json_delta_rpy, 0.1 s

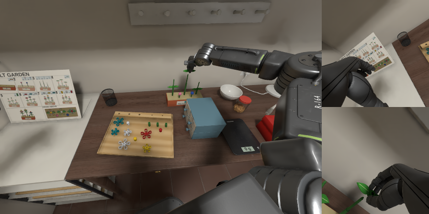R 660 -413 254, 26 -8 -96, 92 -28 27, 11, tips 13 27 104, 20 50 105, 5 51 105, -9 34 53, -18 34 48. L 459 336 353, 0 0 -100, -100 0 0, 81, tips 13 10 103, 18 -89 104, 3 -90 105, -11 -90 102, -24 -88 86. Base. Head -21 46. Camera 129 -29 593, 65 -25 -72, -35 -93 0

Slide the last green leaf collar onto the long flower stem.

{"right": {"grip": 0.00}}
